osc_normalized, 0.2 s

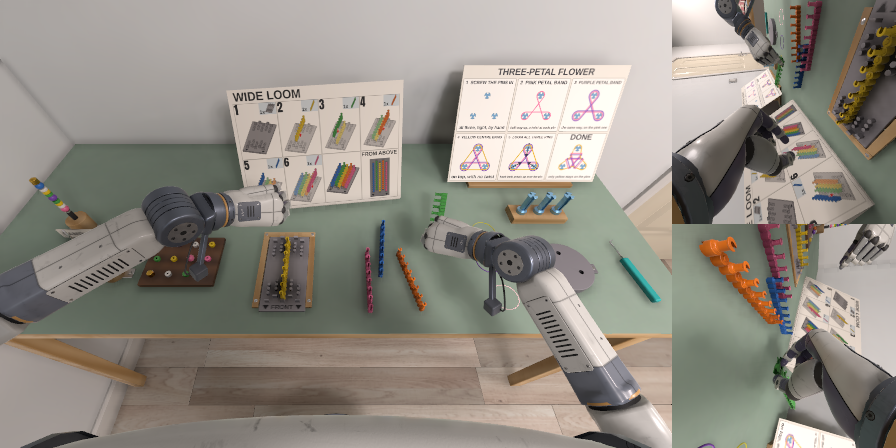R 529 -237 51, 69 -15 -71, 20 98 -1, 6, tips 15 33 124, 15 65 126, 6 43 66, -10 41 59, -20 38 56. L 546 131 143, 79 -7 -61, 9 100 0, 6, tips 15 -32 124, 15 -62 126, 6 -44 74, -10 -40 66, -21 -40 59. Base. Head 0 53. Camera 125 0 633, 60 0 -80, 0 -100 0

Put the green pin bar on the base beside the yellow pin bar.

[0.001, 0.000, 0.047, 0.000, 0.000, 0.000, 1.00, 0.000, 0.000, 0.000, 0.000, 0.000, 0.000, 0.000, 0.000, 0.000, 0.000, 0.000, 0.000, 0.000, 0.000, 0.000, -0.020, -0.020, 0.010, -0.021, 0.042, -0.007, 0.88, 0.000, 0.000, 0.000, 0.000, 0.000, 0.000, 0.000, 0.000, 0.000, 0.000, 0.000, 0.000, 0.000, 0.000, 0.000, 0.000, 0.000, 0.000, 0.000, 0.000]
